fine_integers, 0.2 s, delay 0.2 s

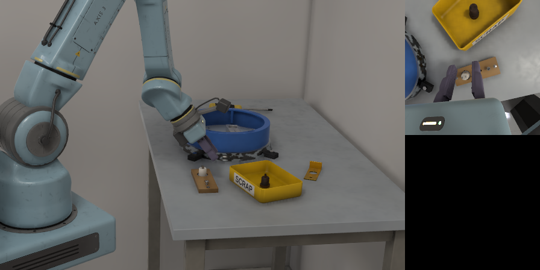R 473 -65 72, 46 -40 -79, -65 -76 0, 30. Camera -506 -1114 609, 63 70 -32, 75 -66 3
47274,-6525,7199,26032,-9687,8790,2982

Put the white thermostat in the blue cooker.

44504,-2606,6325,26600,-8879,8670,2982
